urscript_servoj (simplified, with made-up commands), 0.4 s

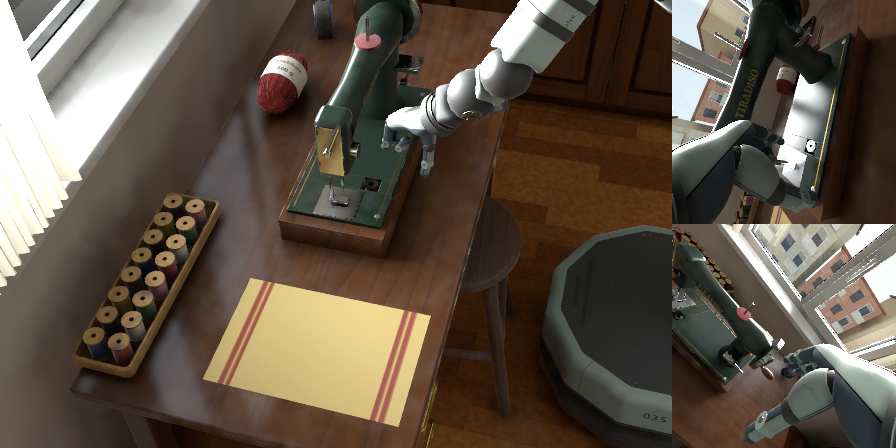R joints 149 -4 71 88 70 -23 2, 465 58 357, 0 0 -100, 100 0 0, 81, tips 13 -10 103, 18 89 104, 3 90 105, -11 90 102. L joints 143 14 -30 110 -35 2 -52, 516 349 153, 14 14 -98, -88 47 -5, 48, tips 13 2 104, 12 -81 105, 5 -36 62, -8 -34 56. Torso joints 669. Camera 268 1339 1109, 24 -63 -73, -95 -30 -6
right: servoj([2.6049, -0.0633, 1.2363, 1.5382, 1.2236, -0.3974, 0.0343])
right: rq_move(0)
right: set_thumb([0.013, -0.010, 0.103])
right: set_index([0.018, 0.089, 0.104])
right: set_middle([0.003, 0.090, 0.105])
right: set_ring([-0.011, 0.090, 0.102])
left: servoj([2.4998, 0.2469, -0.5271, 1.9247, -0.6190, 0.0333, -0.9089])
left: rq_move(104)
left: set_thumb([0.013, 0.002, 0.104])
left: set_index([0.012, -0.081, 0.105])
left: set_middle([0.005, -0.036, 0.062])
left: set_ring([-0.008, -0.034, 0.056])
set_torso([0.669])

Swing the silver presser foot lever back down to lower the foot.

right: servoj([2.6033, -0.0630, 1.2345, 1.5366, 1.2225, -0.3966, 0.0325])
left: servoj([2.7282, 0.4243, -0.6776, 1.9533, -0.7535, -0.0161, -0.9148])
left: rq_move(64)
left: set_thumb([0.012, 0.011, 0.103])
left: set_index([0.012, -0.089, 0.103])
left: set_ring([-0.008, -0.034, 0.055])
